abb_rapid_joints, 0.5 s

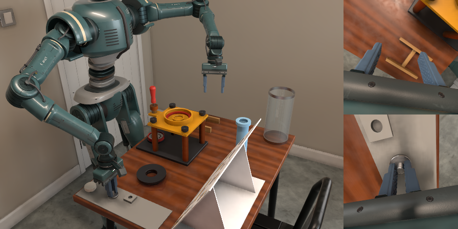R joints 49 68 -94 94 -112 51 34, 349 -396 26, 0 0 -100, 0 -100 0, 14. L joints 94 50 -113 102 -87 55 -18, 472 194 221, 10 -24 -96, -93 -38 0, 66. Torso joints 495. Base. Camera 1029 -1023 818, -48 74 -47, 85 53 -4
T_ROB_R: MoveAbsJ [49.1,67.9,-93.6,93.8,-112.0,50.7,34.3], vmax, fine, tool0;
T_ROB_R: g_MoveTo 14.3;
T_ROB_L: MoveAbsJ [93.8,50.1,-113.0,102.5,-87.1,55.3,-17.8], vmax, fine, tool0;
T_ROB_L: g_MoveTo 66.1;
Set_torso [494.6];
Set_base [0.0,0.0,0.0];

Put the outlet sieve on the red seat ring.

T_ROB_R: MoveAbsJ [50.5,69.1,-93.0,97.2,-112.5,53.2,34.1], vmax, fine, tool0;
T_ROB_R: g_MoveTo 0.0;
T_ROB_L: MoveAbsJ [93.8,50.2,-112.9,102.5,-87.2,55.3,-17.8], vmax, fine, tool0;
